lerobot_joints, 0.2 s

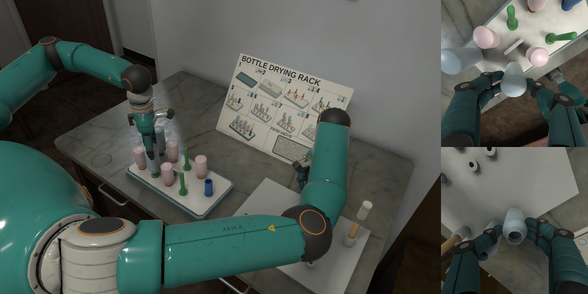R joints 88 66 -47 67 80 -97 -41, 612 -382 850, -1 1 -100, 51 86 0, 35, tips 0 -27 146, 12 26 147, -12 24 147. L joints 113 52 -72 115 -84 90 -42, 428 57 896, 1 0 -100, -64 -77 -1, 32, tips 0 25 145, 12 -25 147, -12 -24 147. Torso joints 389. Base. Camera -6 -512 1508, 61 44 -66, 60 -80 1
{"right_j1.pos": 87.6, "right_j2.pos": 65.7, "right_j3.pos": -47.3, "right_j4.pos": 66.5, "right_j5.pos": 80.4, "right_j6.pos": -97.3, "right_j7.pos": -40.7, "right_grip.pos": 28, "right_thumb_x.pos": 0.0, "right_thumb_y.pos": -27.2, "right_thumb_z.pos": 145.9, "right_index_x.pos": 11.5, "right_index_y.pos": 25.5, "right_index_z.pos": 147.4, "right_middle_x.pos": -11.5, "right_middle_y.pos": 24.4, "right_middle_z.pos": 146.7, "left_j1.pos": 113.1, "left_j2.pos": 52.2, "left_j3.pos": -72.4, "left_j4.pos": 114.6, "left_j5.pos": -84.2, "left_j6.pos": 89.9, "left_j7.pos": -42.2, "left_grip.pos": 25, "left_thumb_x.pos": 0.0, "left_thumb_y.pos": 24.7, "left_thumb_z.pos": 145.1, "left_index_x.pos": 11.5, "left_index_y.pos": -24.8, "left_index_z.pos": 146.6, "left_middle_x.pos": -11.5, "left_middle_y.pos": -23.5, "left_middle_z.pos": 146.6, "t1.pos": 389.5, "forward.pos": 0.0, "left.pos": 0.0, "turn_left.pos": 0.0}

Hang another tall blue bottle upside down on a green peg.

{"right_j1.pos": 87.6, "right_j2.pos": 65.7, "right_j3.pos": -47.3, "right_j4.pos": 66.5, "right_j5.pos": 80.4, "right_j6.pos": -97.3, "right_j7.pos": -40.7, "right_grip.pos": 15, "right_thumb_x.pos": 0.0, "right_thumb_y.pos": -18.7, "right_thumb_z.pos": 143.4, "right_index_x.pos": 11.5, "right_index_y.pos": 18.5, "right_index_z.pos": 145.4, "right_middle_x.pos": -11.5, "right_middle_y.pos": 21.1, "right_middle_z.pos": 146.5, "left_j1.pos": 111.7, "left_j2.pos": 52.1, "left_j3.pos": -73.1, "left_j4.pos": 115.1, "left_j5.pos": -85.9, "left_j6.pos": 89.0, "left_j7.pos": -42.0, "left_grip.pos": 14, "left_thumb_x.pos": 0.0, "left_thumb_y.pos": 10.4, "left_thumb_z.pos": 140.6, "left_index_x.pos": 11.5, "left_index_y.pos": -12.8, "left_index_z.pos": 143.5, "left_middle_x.pos": -11.5, "left_middle_y.pos": -12.6, "left_middle_z.pos": 143.6, "t1.pos": 389.5, "forward.pos": 0.0, "left.pos": -0.1, "turn_left.pos": 0.0}
